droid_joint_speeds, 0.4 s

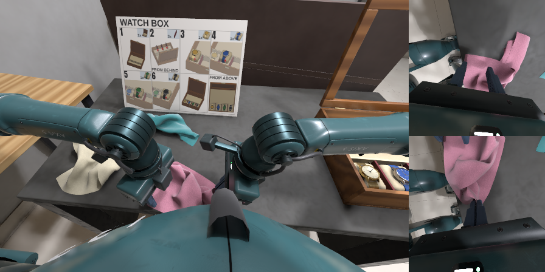R joints 79 33 -90 133 -105 73 10, 285 -13 37, 0 34 -94, 100 1 1, 2. L joints 81 45 -91 141 -100 90 167, 266 134 31, 0 0 -100, 95 -33 0, 44. Torso joints 254. Base. Head 6 49. Camera 107 8 429, 66 7 -75, 10 -100 0

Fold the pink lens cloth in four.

[0.00, 0.00, 0.00, 0.00, 0.00, 0.00, 0.00, 1.00, -0.04, 0.00, -0.04, -0.01, -0.07, -0.02, -0.01, 0.60, 0.000, 0.000, 0.000, 0.000, 0.00, 0.00]
